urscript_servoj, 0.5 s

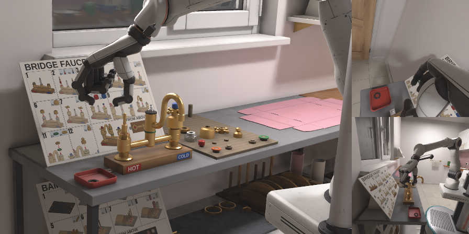R joints -41 18 92 16 47 -50, 494 498 183, -8 5 -100, 45 89 1, 26, tips 24 34 155, 23 100 157, 9 62 106, -14 57 94, -30 56 83. Torso joints 407. Base. Camera -927 921 559, 88 -39 -26, -39 -92 4
servoj([-0.7090, 0.3093, 1.6041, 0.2851, 0.8130, -0.8752])
rq_move(207)
set_thumb([0.024, 0.034, 0.155])
set_index([0.023, 0.100, 0.157])
set_middle([0.009, 0.062, 0.106])
set_ring([-0.014, 0.057, 0.094])
set_little([-0.030, 0.056, 0.083])
set_torso([0.407])
set_base([0.000, 0.000, 0.0000])

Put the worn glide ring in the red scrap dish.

servoj([-0.5064, 0.2177, 1.6519, 0.3144, 0.9813, -1.1263])
rq_move(206)
set_thumb([0.023, 0.033, 0.155])
set_index([0.023, 0.100, 0.156])
set_middle([0.008, 0.062, 0.106])
set_ring([-0.014, 0.057, 0.093])
set_little([-0.030, 0.056, 0.084])
set_base([0.000, 0.000, -0.0001])
